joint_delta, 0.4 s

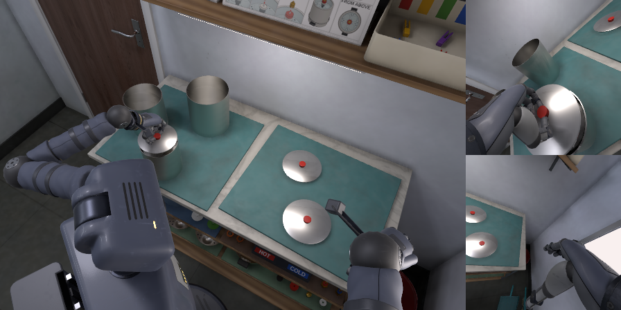R joints -12 138 33 114 110 -56 50, 487 -234 435, 0 0 -100, 100 0 0, 96, tips 15 -12 123, 21 106 124, 4 106 125, -13 107 122, -28 104 102. L joints 110 136 -105 135 64 -67 27, 270 517 183, 0 0 -100, -91 -42 0, 10, tips 18 -30 106, 18 -63 108, 6 -45 63, -10 -42 56, -22 -41 51. Torso joints 731. Base. Camera 109 -280 1113, 31 51 -80, 86 -52 1

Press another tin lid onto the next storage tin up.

L500508498508496506503490t501479489i504521486m500501500r500500500l501501501 B500500500
